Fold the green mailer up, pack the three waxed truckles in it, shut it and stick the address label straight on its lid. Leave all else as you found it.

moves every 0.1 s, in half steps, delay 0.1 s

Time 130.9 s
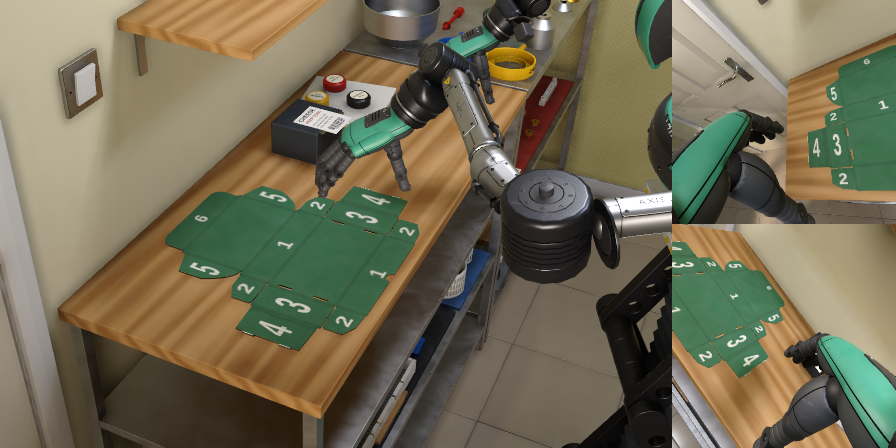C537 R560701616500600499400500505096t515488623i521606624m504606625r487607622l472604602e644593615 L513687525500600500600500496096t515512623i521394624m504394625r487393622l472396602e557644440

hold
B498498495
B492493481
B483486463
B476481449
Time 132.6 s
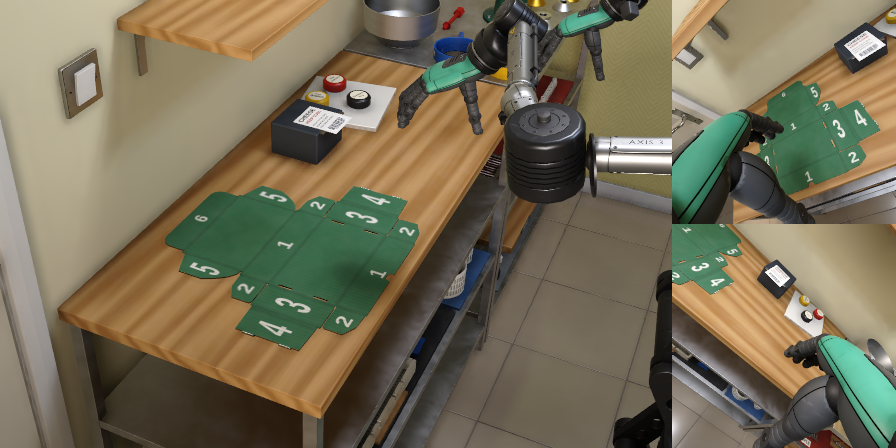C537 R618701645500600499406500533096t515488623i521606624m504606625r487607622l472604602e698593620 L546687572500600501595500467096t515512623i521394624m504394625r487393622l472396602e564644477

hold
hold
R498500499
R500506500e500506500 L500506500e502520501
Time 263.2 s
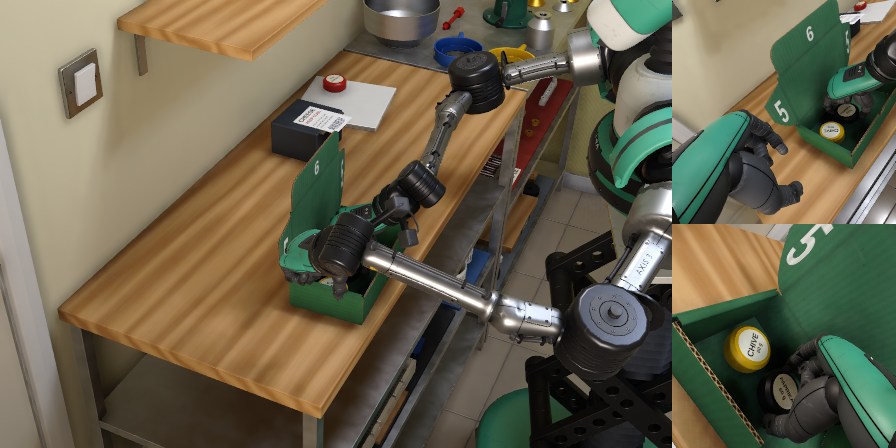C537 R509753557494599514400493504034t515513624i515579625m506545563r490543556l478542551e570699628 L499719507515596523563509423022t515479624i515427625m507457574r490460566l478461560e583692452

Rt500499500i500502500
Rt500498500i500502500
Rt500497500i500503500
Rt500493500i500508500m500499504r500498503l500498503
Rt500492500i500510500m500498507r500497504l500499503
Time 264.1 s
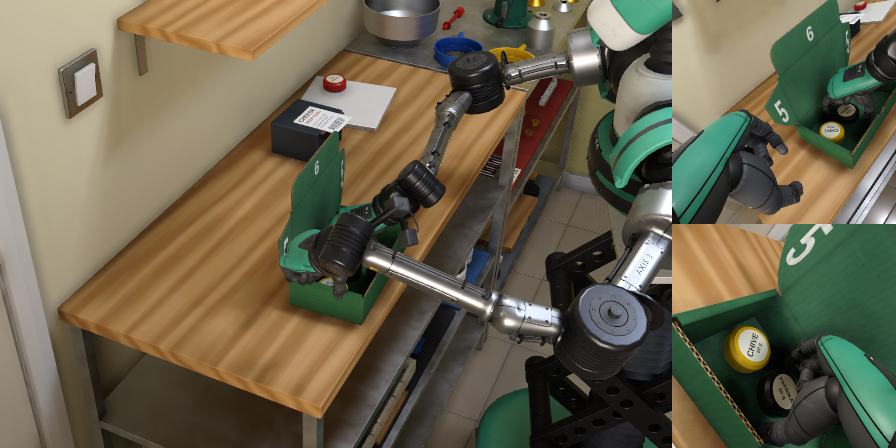C537 R509753557494599514400493504050t515502625i515591626m506543572r490540562l478540556e570699628 L499719507515596523563509423022t515479624i515427625m507457574r490460566l478461560e583692452

R502488499m500500502r500500502
R504468499m500500501r500500502
R506440498r500500502l500500502
R508416500r500500502
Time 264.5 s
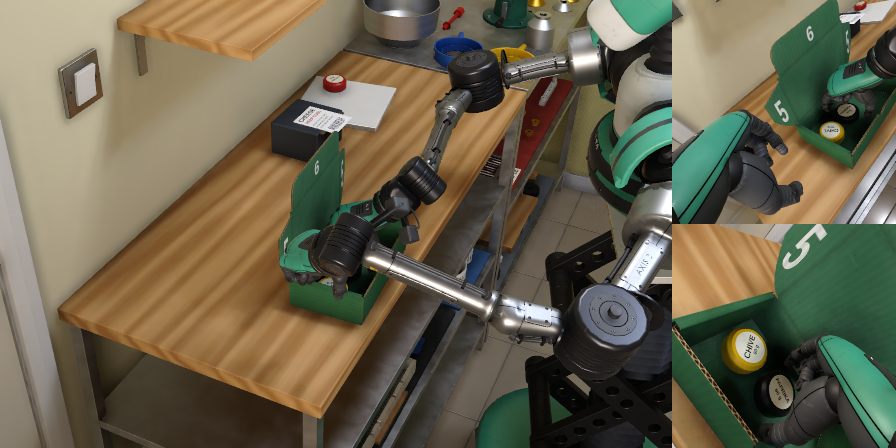C537 R510750557494599514400493504050t515502625i515591626m506543574r490540564l478540558e570698628 L499719507515596523563509423022t515479624i515427625m507457574r490460566l478461560e583692452

R513414511e493462519
R521432529l501499501
R531456558
R544478589
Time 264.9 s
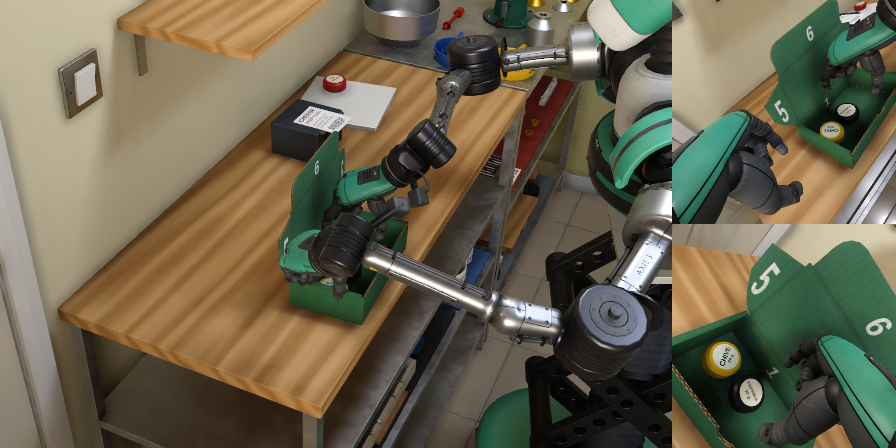C537 R513733559494599514400493504050t515502625i515591626m506543574r490540566l478539559e569691633 L499719507515596523563509423022t515479624i515427625m507457574r490460566l478461560e583692452

R555492611500500500500e541500613
R560496624e556496623
R560494631e571494623
R553496635e586492619
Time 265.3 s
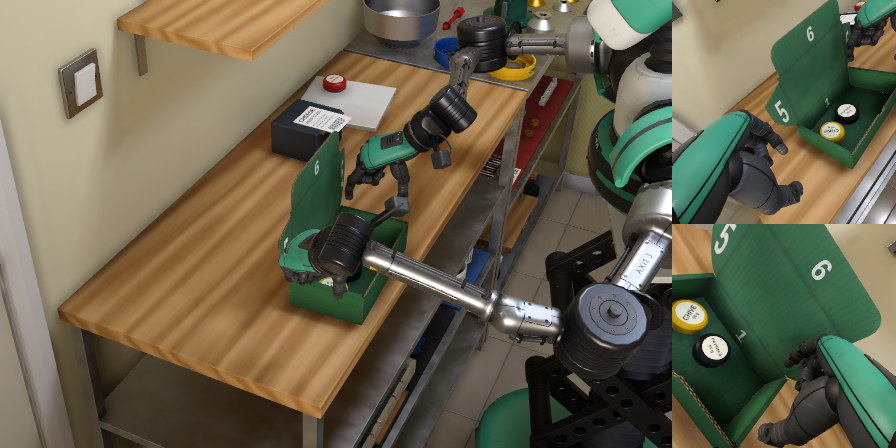C537 R524730581493599514400492504050t515502625i515591626m506543574r490540566l479539560e577690656 L499719507515596523563509423022t515479624i515427625m507457574r490460566l478461560e583692452

R539498637501502498500e600486611
R525500640e613480599
R510500643501504498500e615474584
R495500643
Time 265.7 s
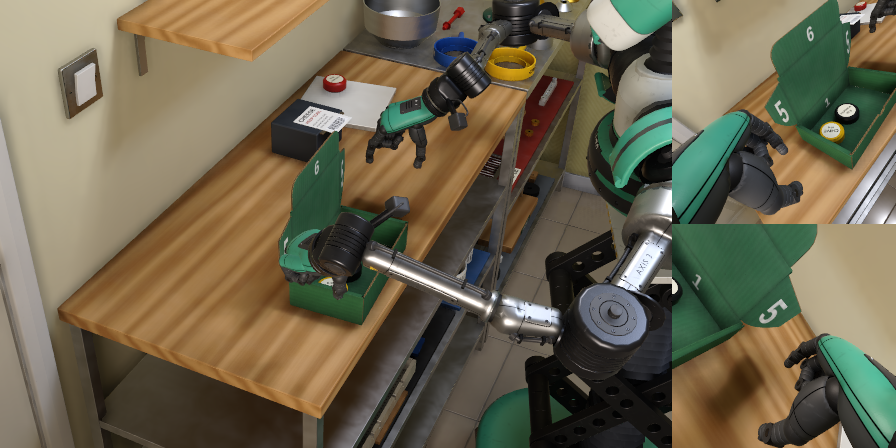C537 R532729611493599514400493505050t515502625i515591626m506543574r490540566l479539560e599688680 L499719507515596523563509423022t515479624i515427625m507457574r490460566l478461560e583692452

R479502639500506500500
R467502638500506500500
R460504636500506500500
R460502636500506500500
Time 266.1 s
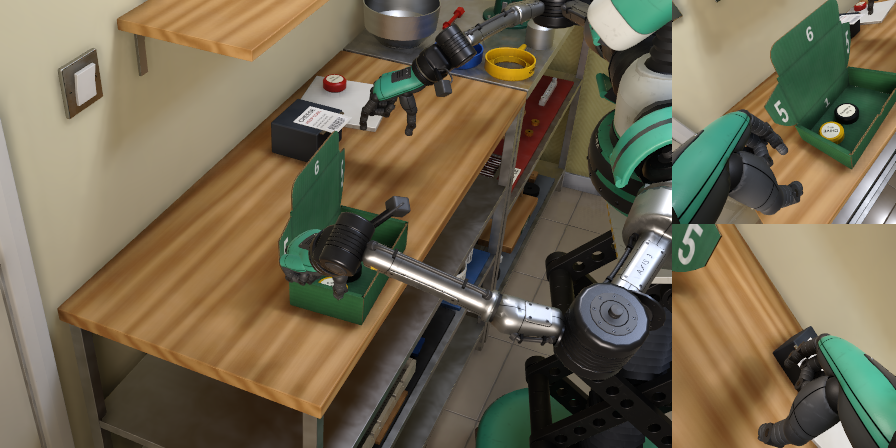C537 R529729641494599514401493508050t515502625i515591626m506543574r490540566l479539560e620683690 L499719507515596523563509423022t515479624i515427625m507457574r490460566l478461560e583692452

R460504636500506500500
R460502636500506500500
R460502636501506502500
R459504634502506501500e491496498
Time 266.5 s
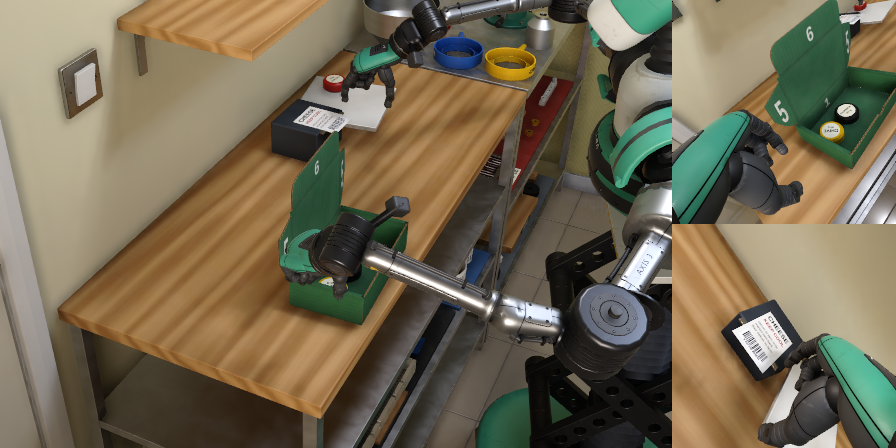C537 R520730671496599514401494513050t515502625i515591626m506543574r490540566l479539560e627681692 L499719507515596523563509423022t515479624i515427625m507457574r490460566l478461560e583692452

R459504634502506501500e478498496
R459502634501506502500
R460504630500506500500
R461504626502506499500
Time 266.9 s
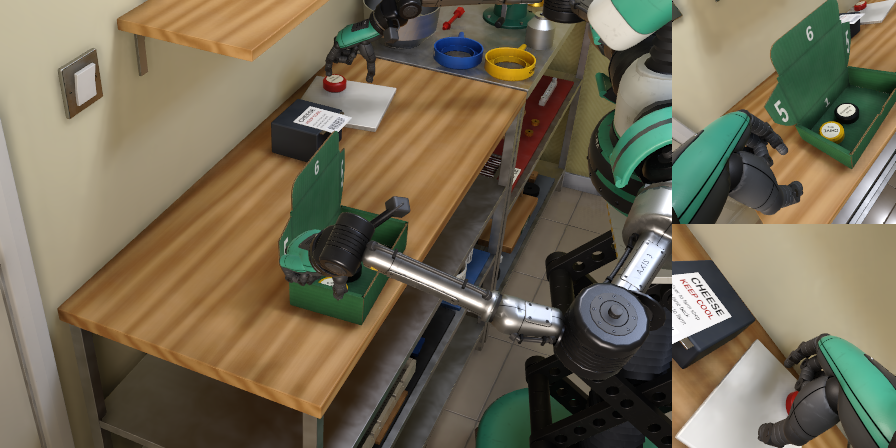C537 R512731701496599514402493517050t515502625i515591626m506543574r490540566l479539560e623682691 L499719507515596523563509423022t515479624i515427625m507457574r490460566l478461560e583692452

R468514605502506501500
R476530576
R483542544
R491548519
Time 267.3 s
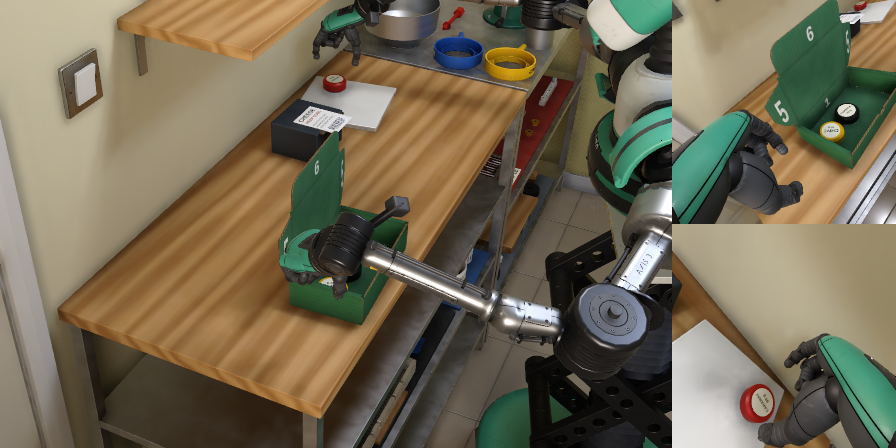C537 R505734724496599515402493521050t515502625i515591626m506543574r490540566l479539560e611684687 L499719507515596523563509423022t515479624i515427625m507457574r490460566l478461560e583692452

R495538504
R499520498500502500500
R499504498
hold
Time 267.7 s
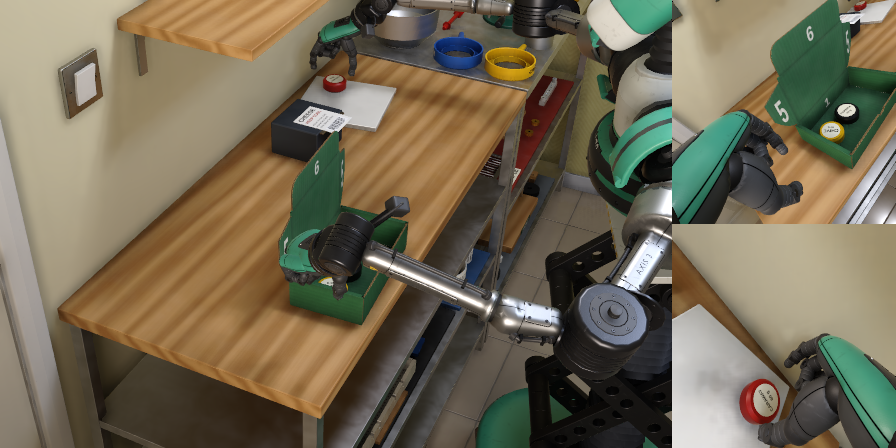C537 R504742727496599515402493521050t515502625i515591626m506543574r490540566l479539560e608687685 L499719507515596523563509423022t515479624i515427625m507457574r490460566l478461560e583692452

hold
R500516500t500504500i500496500
R500532500500498500500
R500540500t500503500i500498500
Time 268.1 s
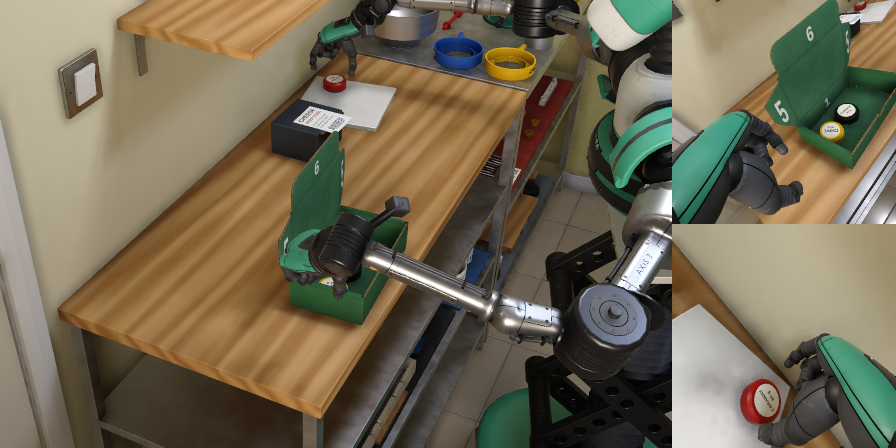C537 R504743727496599515403493521049t515503625i515590626m506543574r490540566l479539560e607688685 L499719507515596523563509423022t515479624i515427625m507457574r490460566l478461560e583692452

R500536500t501514500i501487500m500500498r500500498l500501498
R500522500t500502500i500498500m500501500r500499500l500500499
Rt501510500i501491500m500500498r500500498l500500498
Rt500494500i500507500m500500501r500500501l500500501
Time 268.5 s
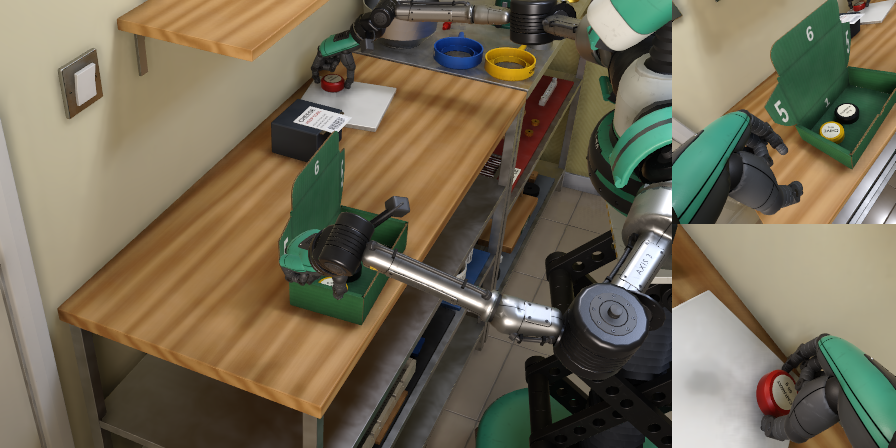C537 R504751727496599515402493521036t515512625i515581626m506544573r490540565l479539559e606691683 L499719507515596523563509423022t515479624i515427625m507457574r490460566l478461560e583692452

hold
hold
R502500499t500503499i500498499
Rt500504500i500497500
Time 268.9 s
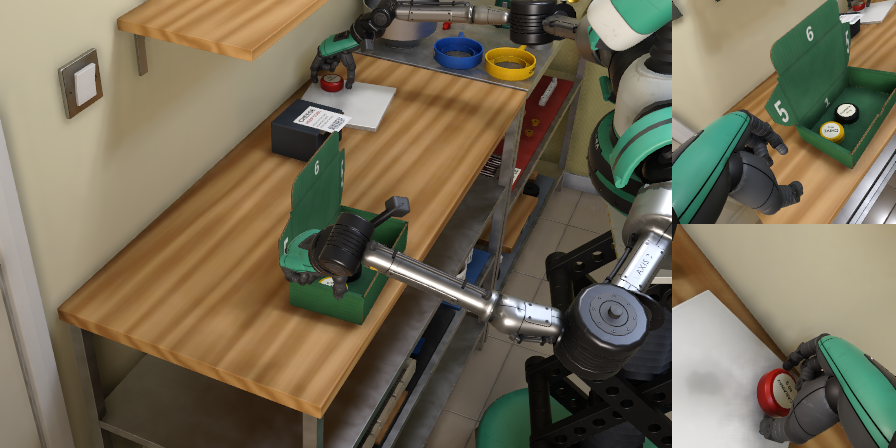C537 R504751727496599515402493521044t515507625i515587626m506544574r490540566l479539559e606691683 L499719507515596523563509423022t515479624i515427625m507457574r490460566l478461560e583692452

Rt500504500i500496500
Rt500505500i500495500
Rt500503500
Rt500503500i500496500
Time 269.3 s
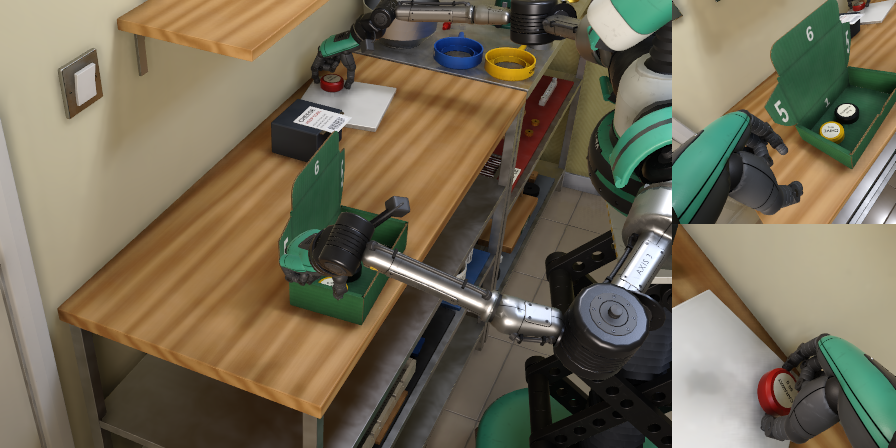C537 R504751727496599515402493521037t515511625i515582626m506544574r490540566l479539560e606691684 L499719507515596523563509423022t515479624i515427625m507457574r490460566l478461560e583692452

Rt500499500i500499500
Rt500505500i500494500m500500499r500500499l500500499
Rt500510499i500490499m500500497r500500497l500500497
Rt501513498i501488498l501500497
Rm500500497r500500497
Rt500514498i501486498m500500497r500500497l501501498
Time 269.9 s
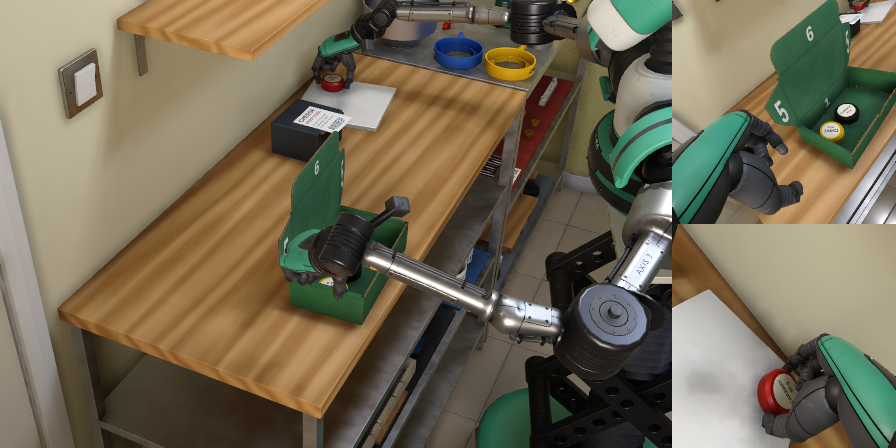C537 R504751727496599515402493521033t515514624i515579625m506544572r490540564l479539557e606691684 L499719507515596523563509423022t515479624i515427625m507457574r490460566l478461560e583692452

Rm500500497l501500498
Rm500500497r500500497l500500498
Rm500500497r500500497l500500498
R500494500
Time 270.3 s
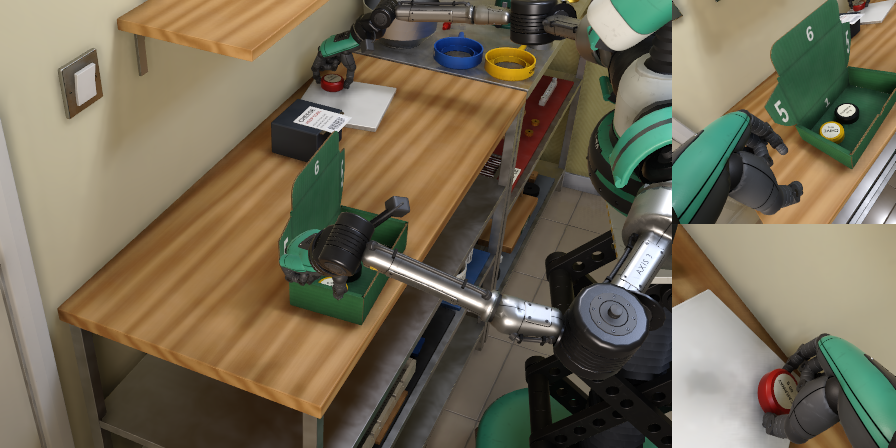C537 R504751727496599515402493521033t515514624i515579625m506544568r490540560l479540554e606691684 L499719507515596523563509423022t515479624i515427625m507457574r490460566l478461560e583692452

R500474500m500500497r500501497l500501498
R501450498e511476509
R506428486e521466517
R511422466m500501498r499501499l500501499
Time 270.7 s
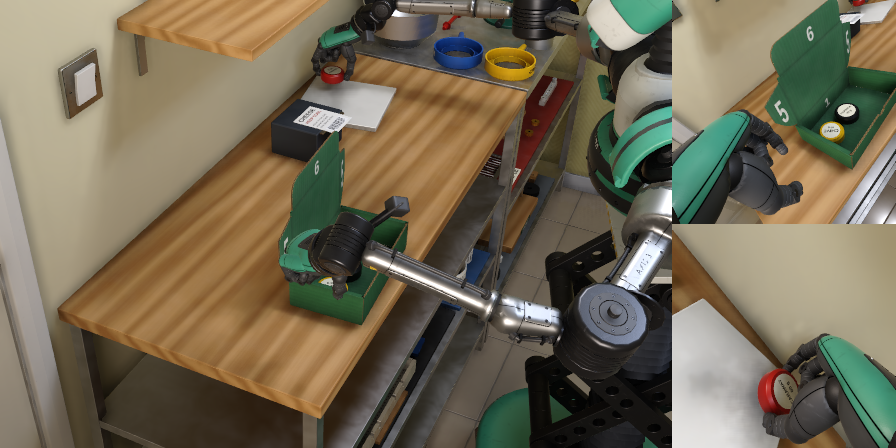C537 R504744727496599515402493521033t515514624i515579625m506544564r490541557l479541552e607688685 L499719507515596523563509423022t515479624i515427625m507457574r490460566l478461560e583692452

R519442436502498499500
R526468407502496499500
R535484382500496500500r500502499
R540492364498494499500
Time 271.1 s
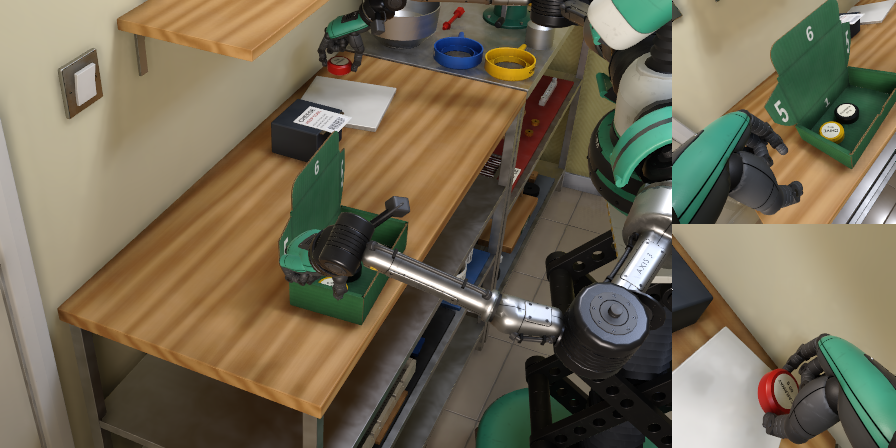C537 R509733711496599516402492519033t515514624i515579625m506545563r490542556l478542551e617683689 L499719507515596523563509423022t515479624i515427625m507457574r490460566l478461560e583692452

R542496355498494499500
R541496353498494499500
R542494355499492498500
R542496355499492498500e498496501
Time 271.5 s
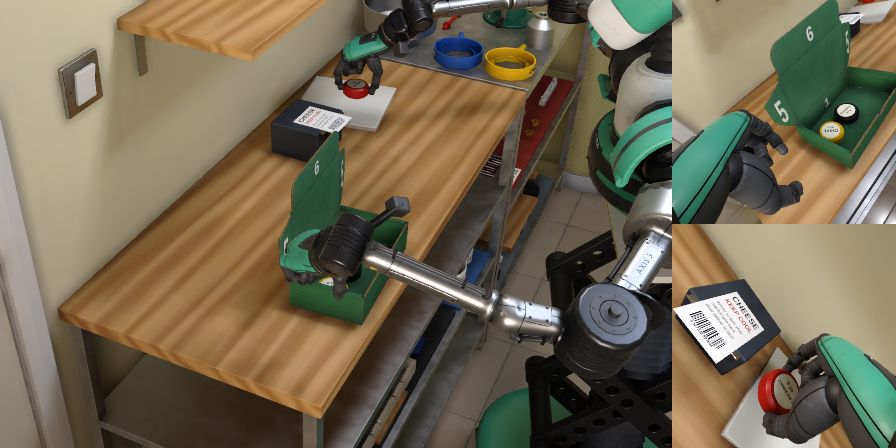C537 R518731680495599516401493515033t515514624i515579625m506545563r490543556l478542551e626682692 L499719507515596523563509423022t515479624i515427625m507457574r490460566l478461560e583692452

R540496356498494499500
R539496354498494499500
R541496353499494498500
R540494356499494498500
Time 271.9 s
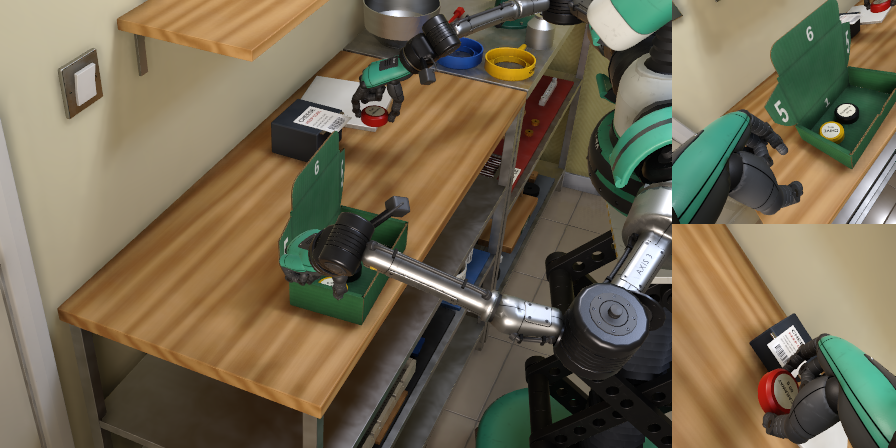C537 R526730648494599515401493510033t515514624i515579625m506545563r490543556l478542551e623682691 L499719507515596523563509423022t515479624i515427625m507457574r490460566l478461560e583692452

R536494355500494500500e423514472
R529498354500494500500
R510500354499494498500
R487506354
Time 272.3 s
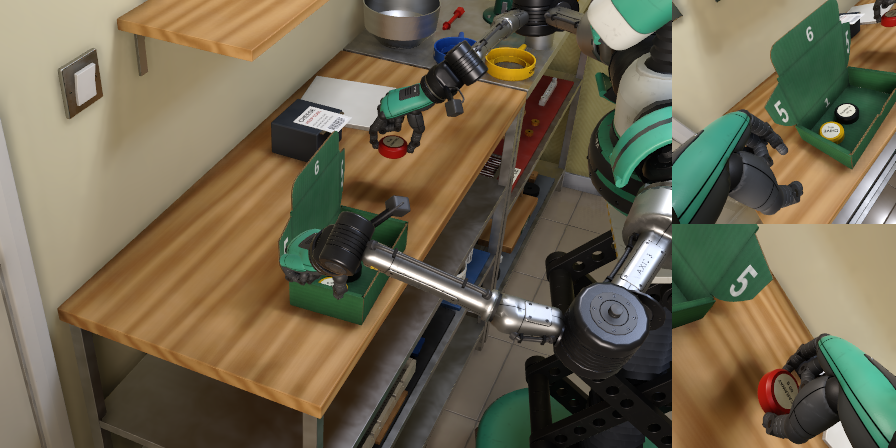C537 R533730617494599515400493506033t515514624i515579625m506545563r490543556l478542551e607686685 L499719507515596523563509423022t515479624i515427625m507457574r490460566l478461560e583692452

R459510358e385520396
R443514365500498500500e399512385
R437516374e420510386
R443522389e441512394
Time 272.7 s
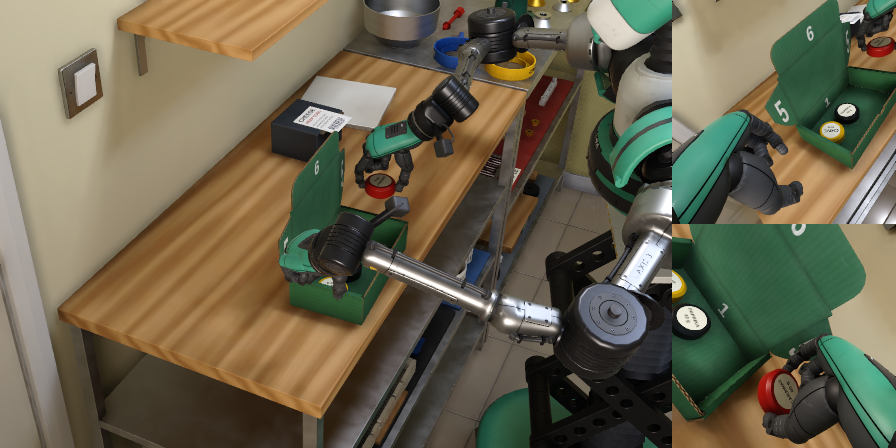C537 R523732587495599515400494504033t515514624i515579625m506545563r490543556l478542551e582691663 L499719507515596523563509423022t515479624i515427625m507457574r490460566l478461560e583692452

R458524418
R476524451
R490514480
R497504497
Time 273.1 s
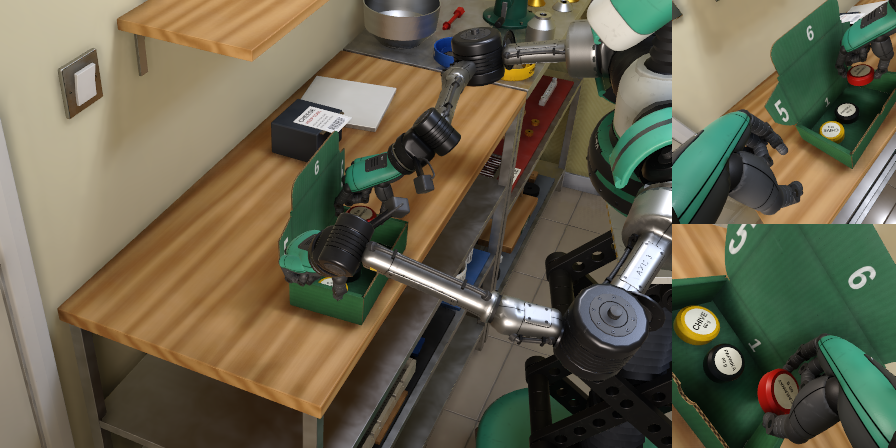C537 R516737571495599515400494504033t515514624i515579625m506545563r490543556l478542551e573693645 L499719507515596523563509423022t515479624i515427625m507457574r490460566l478461560e583692452

hold
hold
R500522500498498501500
R501546502
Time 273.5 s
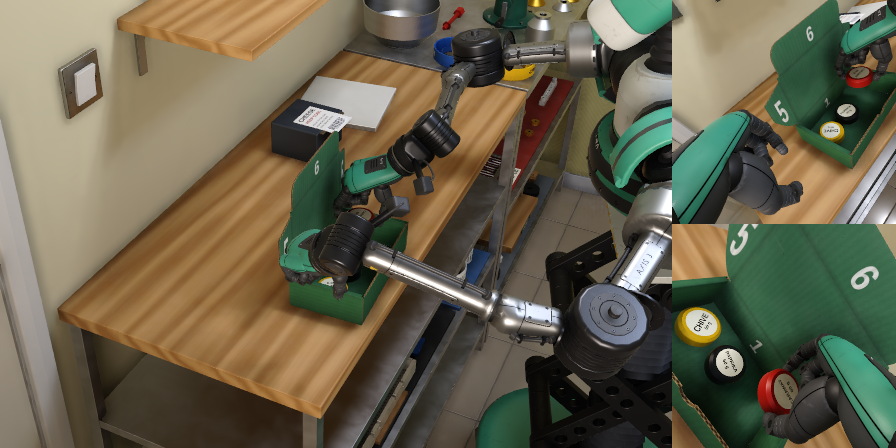C537 R515738571494599515400493504033t515514624i515579625m506545563r490543556l478542551e573694644 L499719507515596523563509423022t515479624i515427625m507457574r490460566l478461560e583692452

R501556502
R501552502499500502500
R502544499e504512499
R500530500
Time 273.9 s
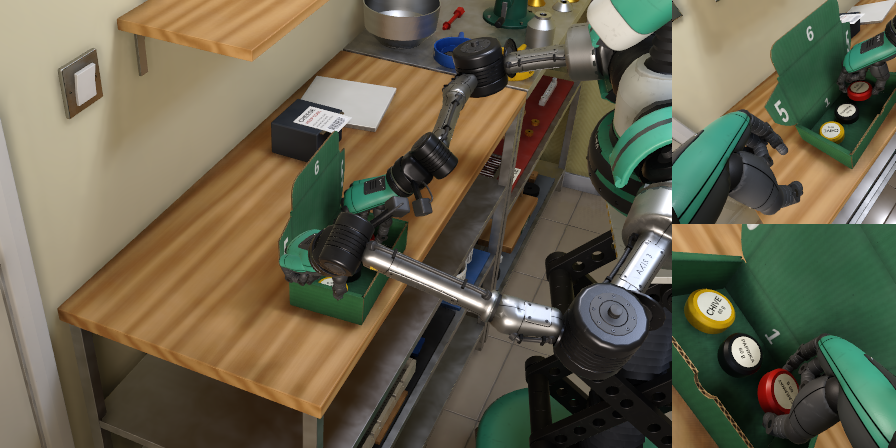C537 R516750572493599514400493504033t515514624i515579625m506545563r490543556l478542551e574699645 L499719507515596523563509423022t515479624i515427625m507457574r490460566l478461560e583692452

R500514500
hold
hold
hold
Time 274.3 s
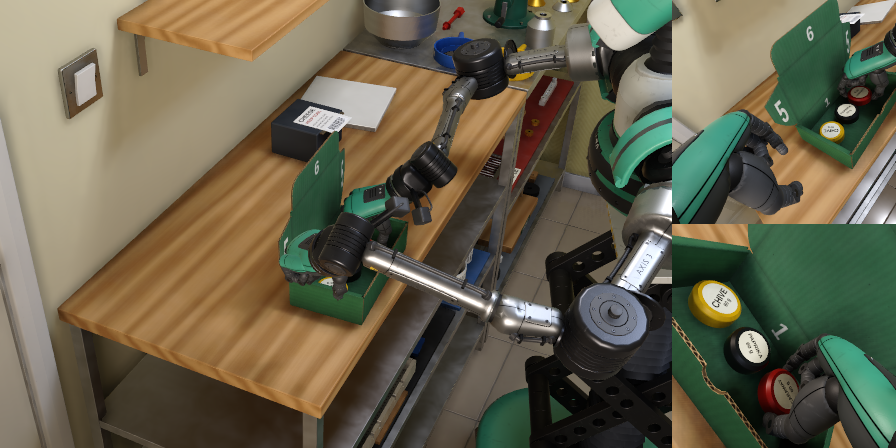C537 R515753572493599514400492504033t515514624i515579625m506545563r490543556l478542551e575700644 L499719507515596523563509423022t515479624i515427625m507457574r490460566l478461560e583692452

Rt500507500i501493500
Rt500501500i500499500
Rt500499500i500501500
Rt500498500i500502500
Rt500498500i500502500
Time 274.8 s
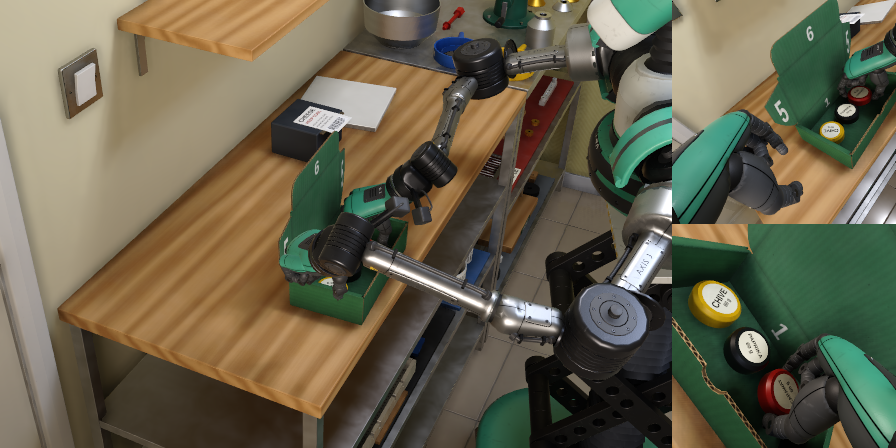C537 R515753572493599514400492504035t515512624i515580625m506545563r490543556l478542551e575700644 L499719507515596523563509423022t515479624i515427625m507457574r490460566l478461560e583692452

Rt500497500i500502500
Rt500494500i500507500m500499504r500498504l500499502
Ri500506500m500499506r500499503l501497503
Rm500500506r500498507l501498505
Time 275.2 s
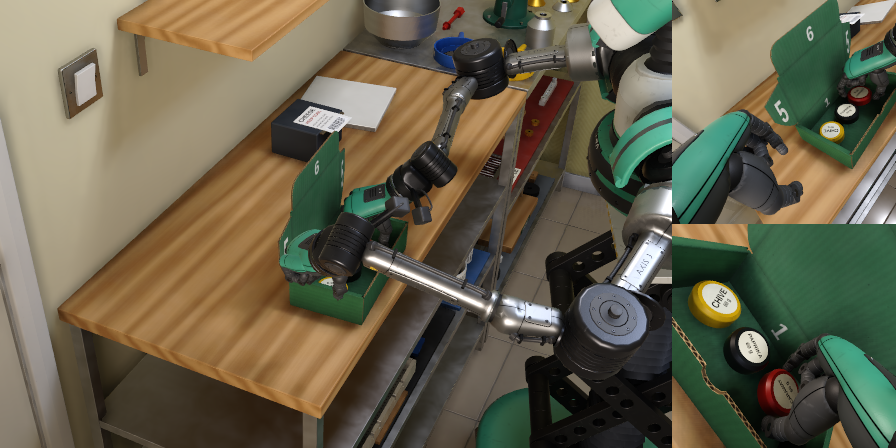C537 R515753572493599514400492504040t515509624i515584625m506544563r490543557l478541552e575700644 L499719507515596523563509423022t515479624i515427625m507457574r490460566l478461560e583692452

Rm500500506l500499503
Rm500500506r500500504l500500502
Rr500500502l500500502
R502488499r500500502
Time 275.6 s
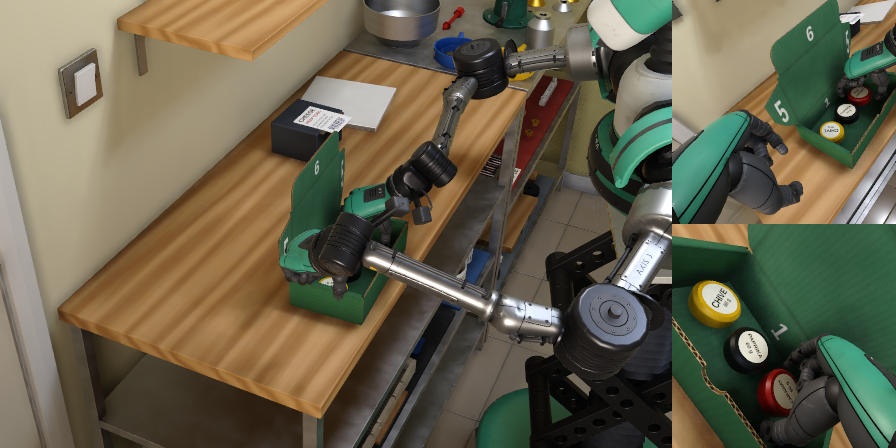C537 R515753572493599514400492504045t515505624i515588625m506544572r490541563l478539556e575700644 L499719507515596523563509423022t515479624i515427625m507457574r490460566l478461560e583692452

R504470499
R506442500r500500502l501500502
R510414499
R517408508499498502500e497462520
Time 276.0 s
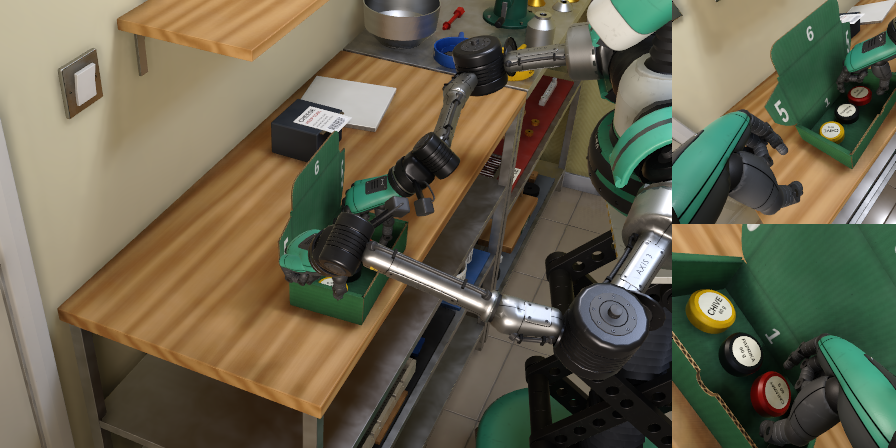C537 R516746571493599514400492503046t515505624i515588625m506544574r490541565l479539558e574698645 L499719507515596523563509423022t515479624i515427625m507457574r490460566l478461560e583692452

R526422526496494507500e510468543
R537440550493488512500e533480578
R551454575488482518500e563490613
R557460590486478523500e593492629
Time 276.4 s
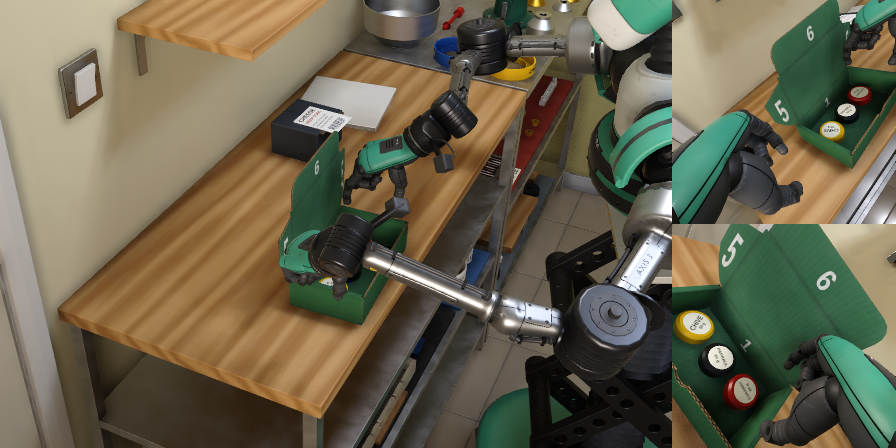C537 R521729576486599510401487499046t515505624i515588625m506544574r490541566l479539559e577691655 L499719506515596523563509423022t515479624i515427625m507457574r490460566l478461560e583692452

R559464591486478523500e615486627
R552470574487480520500
R538480552492486515500
R521488529496492507500
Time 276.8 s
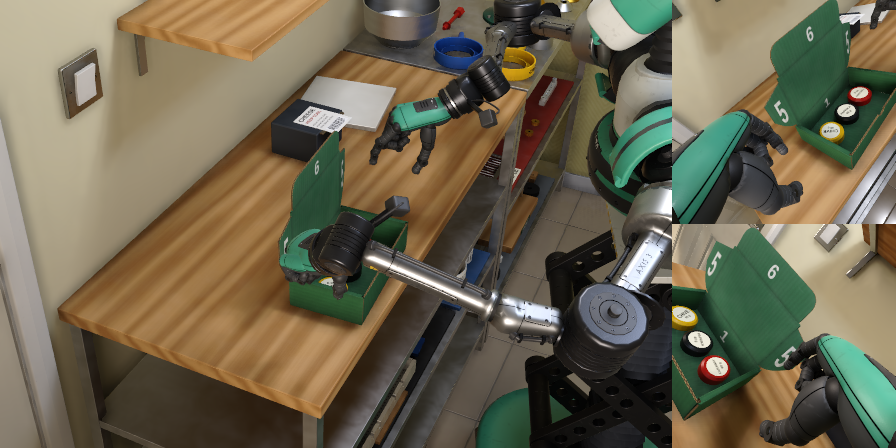C537 R533721594469595497406469486046t515505624i515588625m506544574r490541566l479539559e600689680 L499719507515596523563509423022t515479624i515427625m507457574r490460566l478461560e583692452

R508496512
hold
hold
hold
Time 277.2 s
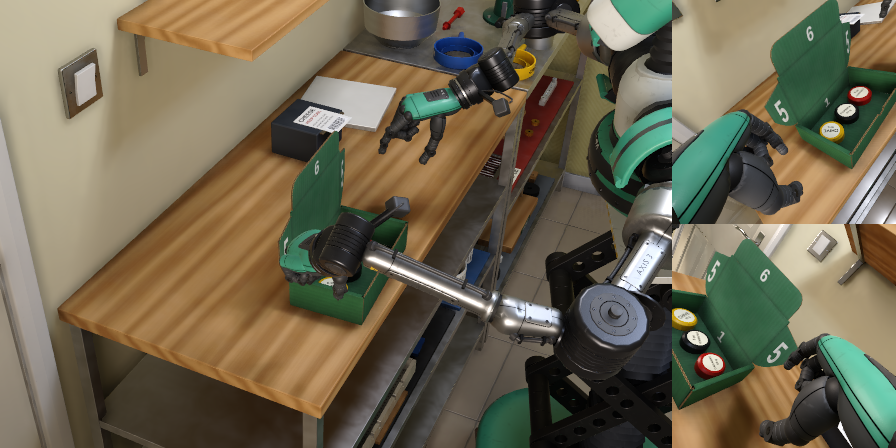C537 R536720598466594494408466483046t515505624i515588625m506544574r490541566l479539559e607687685 L499719507515596523563509423022t515479624i515427625m507457574r490460566l478461560e583692452

hold
hold
B499504497
B498512491
B496521484
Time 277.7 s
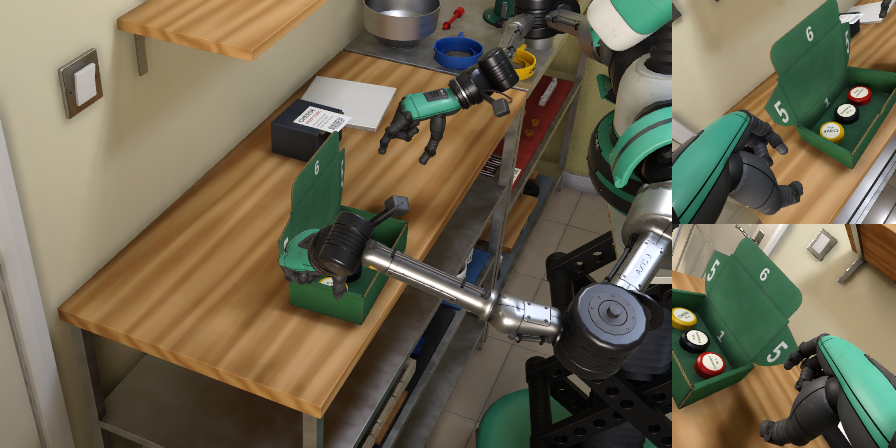C537 R536720598466594494407466484046t515505624i515588625m506544574r490541566l479539559e608687684 L499719507515596523562509422022t515479624i515427625m507457574r490460566l478461560e583692451

B495530479
B494537474
B493543470
B492546466
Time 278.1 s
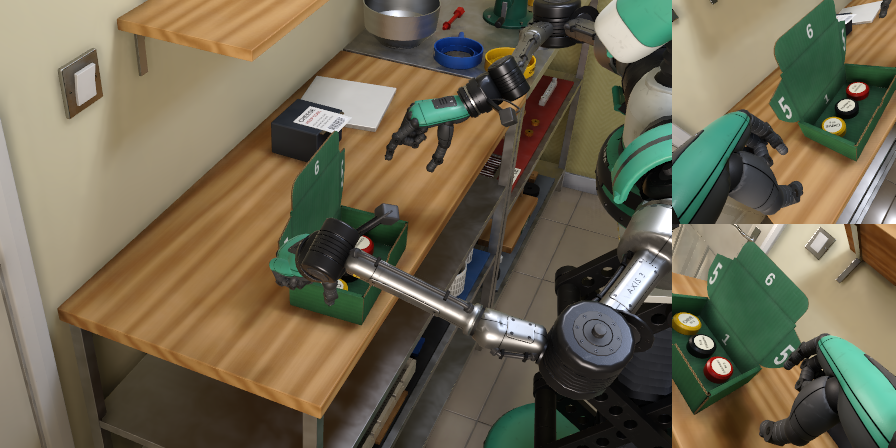C537 R539720591466594496407466490046t515505624i515588625m506544574r490541566l479539559e615687674 L496719503516596522557509418022t515479624i515427625m507457574r490460566l478461560e576692443

B492549464
B492551463
B492551464
B492548465
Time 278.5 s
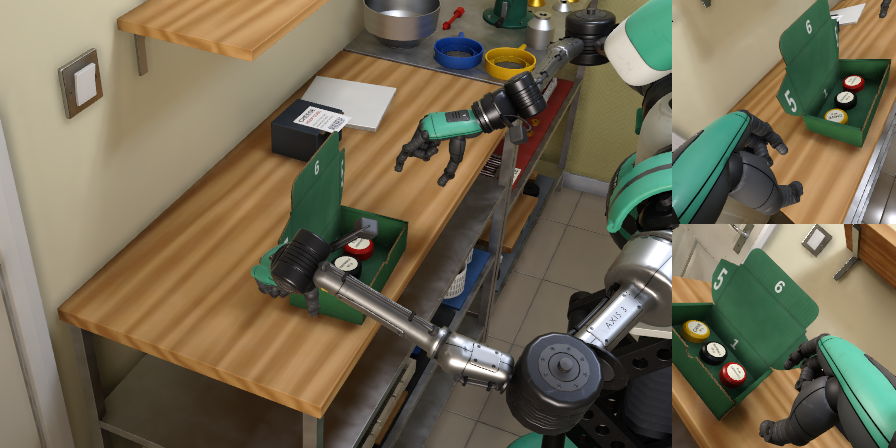C537 R542720580466594500406466501046t515505624i515588625m506544574r490541566l479539559e627687655 L490719497519596520547509412022t515479624i515427625m507457574r490460566l478461560e564692429

B493545467
B494540470
B494534475
B495527481
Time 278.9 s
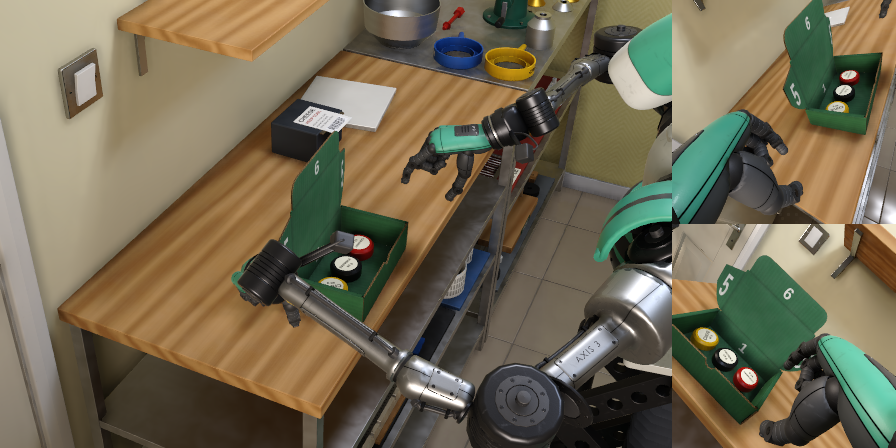C537 R544719570466594504407466510046t515505624i515588625m506544574r490541566l479539559e637687636 L484719493521596518539509408022t515479624i515427625m507457574r490460566l478461560e551692418

B497519487
B498510493
hold
hold
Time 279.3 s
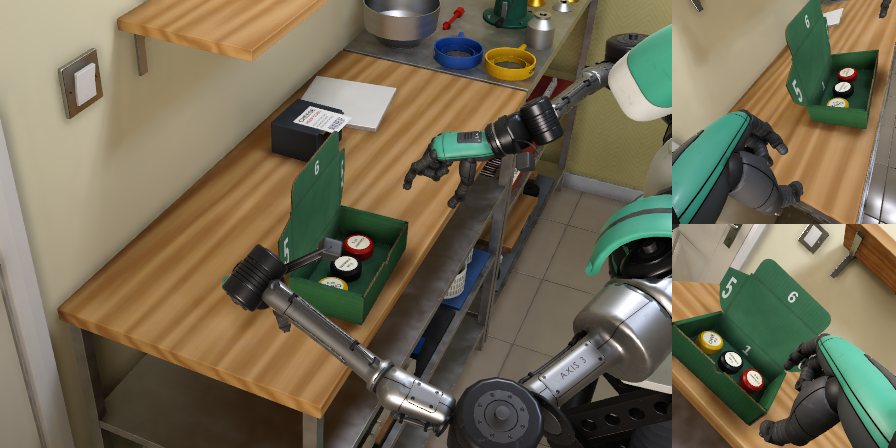C537 R545720566466594505407466513046t515505624i515588625m506544574r490541566l479539559e640687627 L482719491521596518536509407022t515479624i515427625m507457574r490460566l478461560e545692413

hold
hold
hold
hold
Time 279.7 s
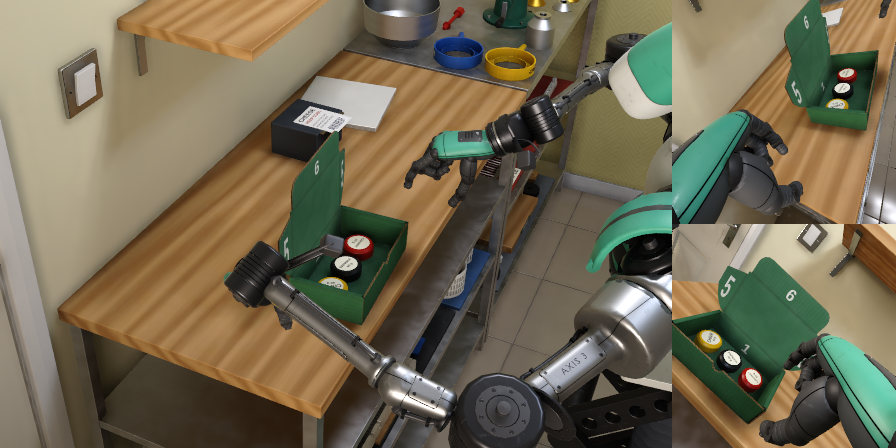C537 R545720567466594505407466513046t515505624i515588625m506544574r490541566l479539559e640687627 L482719491521596517536509407022t515479624i515427625m507457574r490460566l478461560e545692413

Re501516498
Re503532495
Re502540491
Re502540491
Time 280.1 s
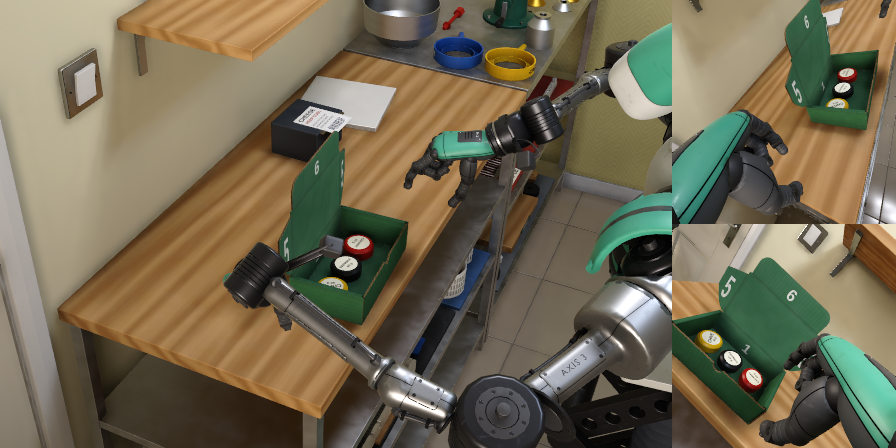C537 R545720567466594505407466513046t515505624i515588625m506544574r490541566l479539559e640691627 L482719491521596517536509407022t515479624i515427625m507457574r490460566l478461560e545692413

Re503542489
Re502542487
hold
hold
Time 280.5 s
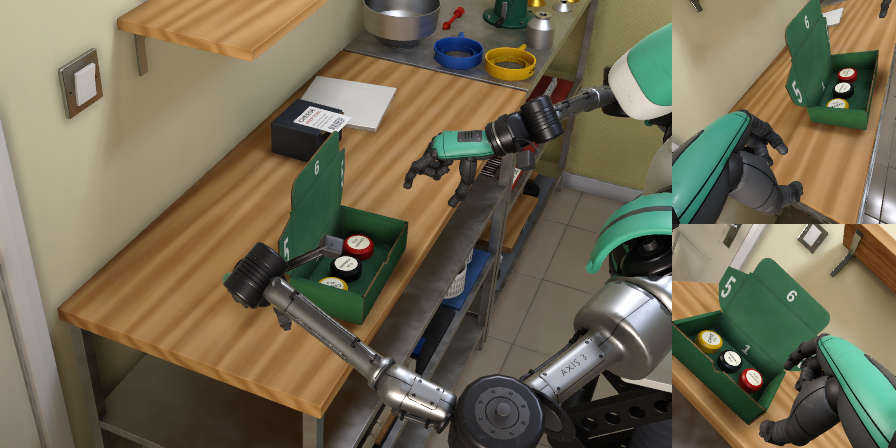C537 R545720567466594504407466513046t515505624i515588625m506544574r490541566l479539559e641700624 L482719491521596517536509407022t515479624i515427625m507457574r490460566l478461560e545692413

hold
hold
Le499510504
Le501524510
Re501506498 Le500534515
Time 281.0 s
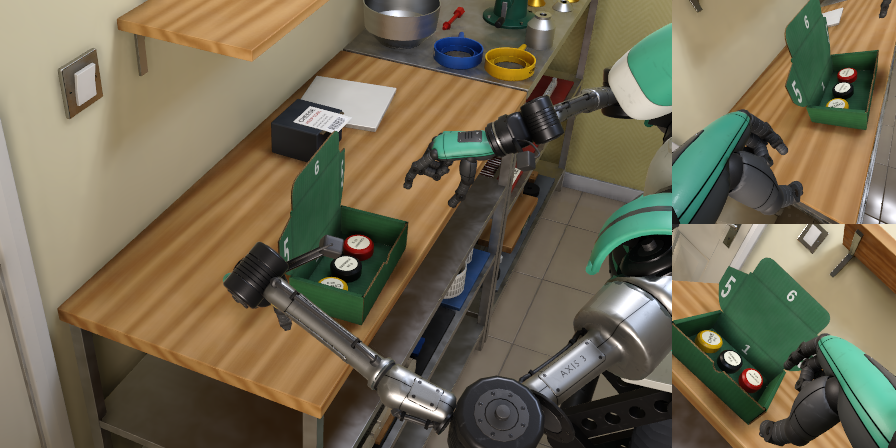C537 R545720567466594505407466513046t515505624i515588625m506544574r490541566l479539559e641700624 L482719491521596517536509407022t515479624i515427625m507457574r490460566l478461560e545693413

Le499536519
Le500538521
L500498500e499538525
Le499536525
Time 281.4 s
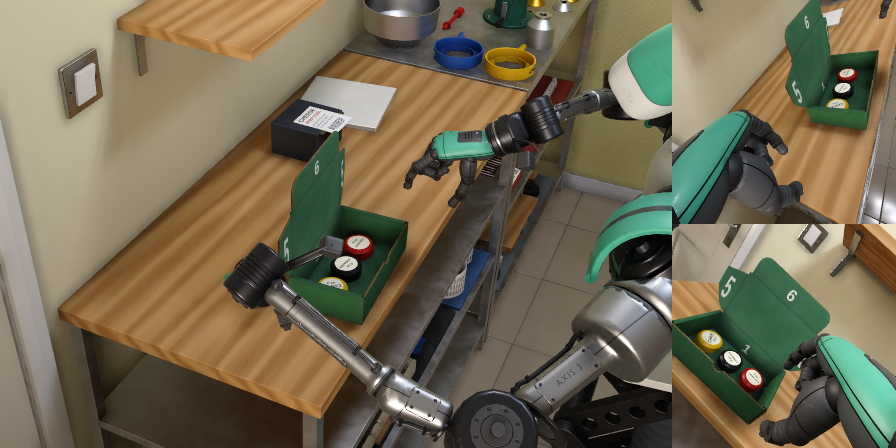C537 R545720567466594505407466513046t515505624i515588625m506544574r490541566l479539559e641701624 L482719491521596518536509407022t515479624i515427625m507457574r490460566l478461560e545701417

hold
hold
hold
hold
R488490495500502500500t500504500i500496500 L497506505505492495500t500497500i500503500
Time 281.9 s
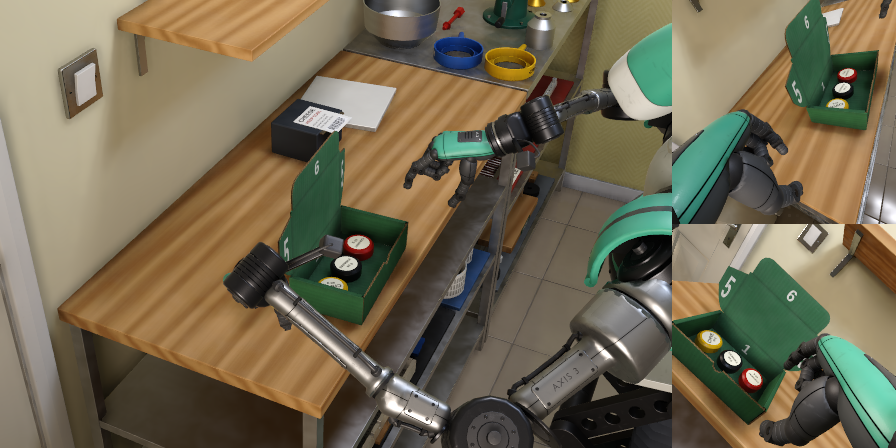C537 R545719567466594505407466513046t515505624i515588625m506544574r490541566l479539559e641701624 L482719491521596517536509407022t515479624i515427625m507457574r490460566l478461560e545705420

R470476488500506500500t500509500i500490500 L497514511511482488500t500493499i500507499r500500499l501500499
R446458480499510498500t500512500i500488500 L495528518519468480500t500498500i500501500r499500500l501500500
R428444473499514498500t500511500i500488500 L493538525525456472500t500495499i500505499r500500499
R416432468500516500500t500509500 L490544530530450466500t501487497i502513497m500500497r500500498l500500498
